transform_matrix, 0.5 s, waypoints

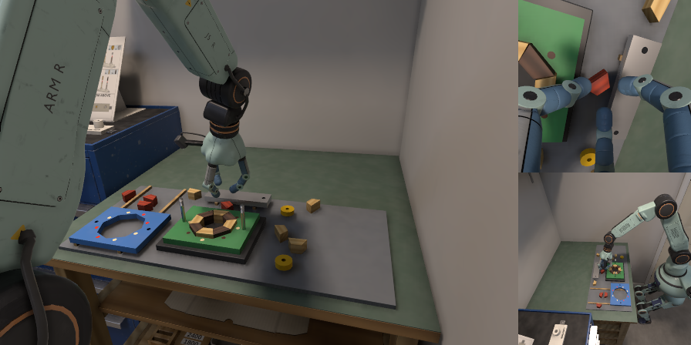R 493 29 81, 20 20 -96, 95 -27 14, 31, tips 0 -24 146, 21 12 147, -21 11 146. Base. Camera -138 -256 417, 87 27 -41, 28 -96 -4
matrix: 0.228 0.953 0.200 0.493 0.944 -0.267 0.195 0.029 0.240 0.144 -0.960 0.081; gripper: 0.031; thumb: 0.000 -0.024 0.146; index: 0.021 0.012 0.147; middle: -0.021 0.011 0.146
base: 0.000 0.000 0.000

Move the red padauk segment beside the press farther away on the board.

matrix: 0.191 0.952 0.238 0.507 0.933 -0.251 0.257 0.032 0.304 0.173 -0.937 0.064; gripper: 0.032; thumb: 0.000 -0.023 0.146; index: 0.021 0.012 0.146; middle: -0.021 0.012 0.147
